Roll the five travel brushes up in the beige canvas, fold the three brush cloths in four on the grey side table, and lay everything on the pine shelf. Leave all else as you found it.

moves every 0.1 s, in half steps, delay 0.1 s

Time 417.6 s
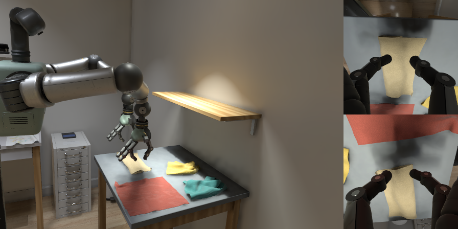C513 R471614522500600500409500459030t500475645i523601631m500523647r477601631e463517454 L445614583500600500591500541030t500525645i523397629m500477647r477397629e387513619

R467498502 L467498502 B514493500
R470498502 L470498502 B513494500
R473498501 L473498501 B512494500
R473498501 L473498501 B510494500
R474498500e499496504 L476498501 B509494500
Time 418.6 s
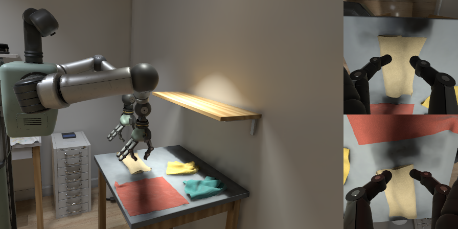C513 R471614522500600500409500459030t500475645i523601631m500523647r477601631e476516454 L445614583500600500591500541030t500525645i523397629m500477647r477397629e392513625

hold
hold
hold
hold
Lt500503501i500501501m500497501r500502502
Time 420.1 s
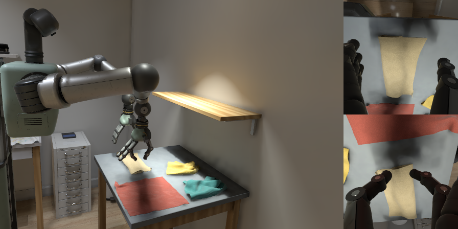C513 R471614522500600500409500459030t500475645i523601631m500523647r477601631e476516454 L445614583500600500591501541126t500575646i523426647m500426647r477425646e392513625

R502502482508500503500e500496471 L508504469t500491499i500510500m500510500r500510500
R505502477511500505500 L512506460501496498500t500489500i500511500m500511500r500511500
R506504473513500506500 L514508454t500490500i500511500m500511500r500511500
R505504474513500506500 L511508454500496500500t500492500i500511500m500511500r500511500
R503504478511500505500 L509508461t500494500i500511500m500511500r500511500
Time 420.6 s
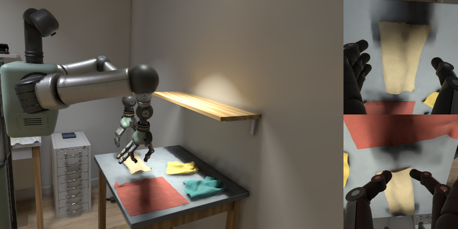C513 R472615517496600509409500459030t500475645i523601631m500523647r477601631e477517444 L448616574500600500590500543103t500562645i523441647m500441647r477441647e398514621

R502504479514500504500 L509508465500496500500t500494500i500504500m500504500r500504500
R500506481514500504500 L506510468t500494500i500504500m500504500r500504500
R500506481513500506500 L504512472501498498500t500494500i500499500m500499500r500499500
R501506484513500506500 L505510474501498498500t500497500i500504500m500504500r500505500
R501506484513500506500 L504510476t500502500i500500499m500501500r500501500
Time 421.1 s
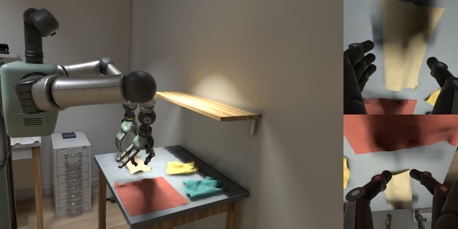C513 R473616512491597521409500459030t500475645i523601631m500523647r477601631e476521429 L450619565500600501589500546088t500555646i523448647m500448647r477448647e405516615

R498506484514500507500 L503512478498498499500t500499500i500502500m500502500r500502500
R498506484514500507500 L503512481498496499500t500497500r500501500
R499506487516500505500 L502512482t500486499i500506500m500506500r500507500
R498506489516500505500 L502512482t500499499i500501500m500501500r500501500
R498508489513500506500 L500512486501498498500t500498500i500501500m500501500r500501500
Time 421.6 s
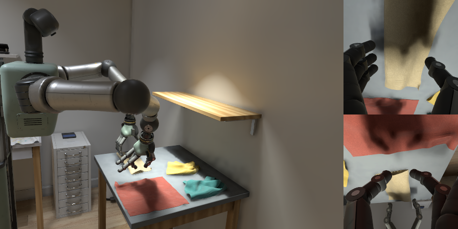C513 R473618509485593534409500459030t500475645i523601631m500523647r477601631e472526416 L452623559500600500588500548079t500549645i523452647m500452647r477453647e409519612

R498506492511500505500 L499510490t500503500i500498500m500497500r500497500
R496504495511500505500 L497510493i500498500
R495502497509500504500 L497508498e507498490
L498504499e504496493
R497500498502500501500 Le502500497
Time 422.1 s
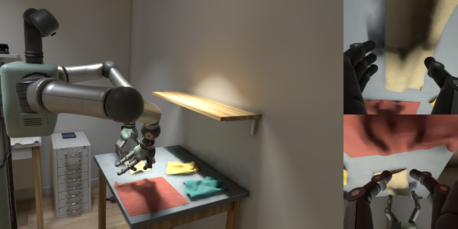C513 R473620507481589543409500459030t500475645i523601631m500523647r477601631e469531408 L452625557501600501587499548083t500551645i523451647m500451647r477451647e411521609

hold
L496498502
hold
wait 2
R498498503
hold
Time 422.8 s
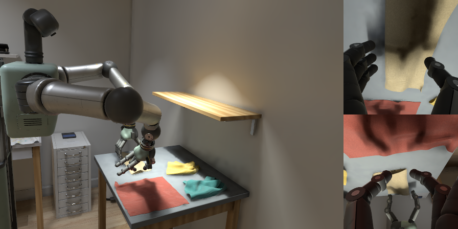C513 R473620507481588543409500459030t500475645i523601631m500523647r477601631e469531408 L452625557501600501587499549083t500551645i523451647m500450647r477451647e411520609

hold
hold
L497504501
L497510501
L497516501
L500518500
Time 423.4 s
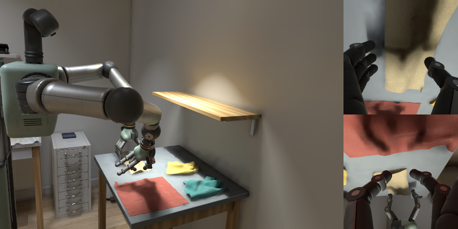C513 R473620507481588543409500459030t500475645i523601631m500523647r477601631e469531408 L452627557501600501587499549083t500551645i523451647m500450647r477451647e412521609

L498520499
L497520501
L497516501
L497514501
L497512501
